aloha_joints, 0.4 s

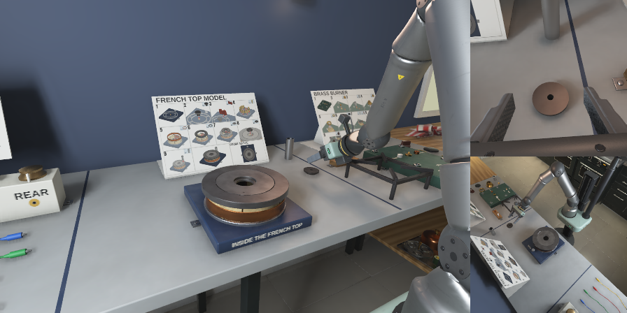R joints 30 27 -5 121 122 33 35, 580 -238 931, 82 -1 -57, -1 -100 0, 76. Torso joints 474. Base. Camera -40 387 1236, 85 -40 -34, -43 -90 1
[0.515, 0.473, -0.081, 2.114, 2.126, 0.582, 0.602, 0.69, 0.474, 0.000, 0.000, 0.000]

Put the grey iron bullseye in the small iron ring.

[0.469, 0.618, -0.091, 2.024, 2.245, 0.606, 0.515, 0.69, 0.474, 0.000, 0.000, 0.000]
